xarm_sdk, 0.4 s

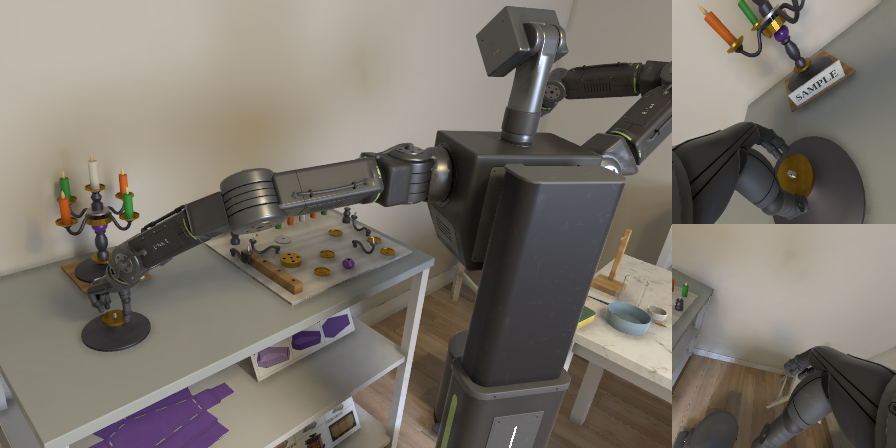R 482 -299 1184, 0 0 -100, 100 0 0, 81, tips 13 -10 103, 18 89 104, 3 90 105, -11 90 102, -24 88 86. L 200 776 871, 0 0 -100, -67 -74 0, 54, tips 12 -6 104, 20 -72 106, 5 -72 105, -8 -34 48, -18 -34 44. Base. Camera -803 594 1543, 87 -25 -42, -24 -97 9
right.set_servo_cartesian([482.4, -299.3, 1184.2, -179.9, 0.1, 90.0])
right.set_gripper_position(850)
right.move_thumb(12.5, -10.4, 103.3)
right.move_index(17.7, 89.0, 104.3)
right.move_middle(3.3, 89.6, 105.3)
right.move_ring(-10.5, 89.9, 102.2)
right.move_little(-23.7, 87.8, 85.8)
left.set_servo_cartesian([199.7, 776.3, 871.1, -179.9, 0.0, -41.9])
left.set_gripper_position(568)
left.move_thumb(12.0, -5.7, 104.4)
left.move_index(20.3, -72.2, 105.6)
left.move_middle(5.1, -72.1, 105.0)
left.move_ring(-8.1, -34.4, 47.8)
left.move_little(-18.0, -33.7, 43.6)
base.move(0.0, 0.0, 0.0)

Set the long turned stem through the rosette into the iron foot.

right.set_servo_cartesian([482.3, -299.7, 1184.2, -179.9, -0.1, 90.0])
left.set_servo_cartesian([262.2, 730.9, 919.4, -179.7, -0.3, -42.8])
left.set_gripper_position(614)
left.move_thumb(12.0, -4.3, 104.4)
left.move_index(20.3, -73.9, 105.5)
left.move_middle(5.1, -74.0, 105.0)
left.move_ring(-8.1, -33.7, 52.6)
left.move_little(-18.0, -32.7, 47.6)
base.move(-0.1, 0.1, 0.0)
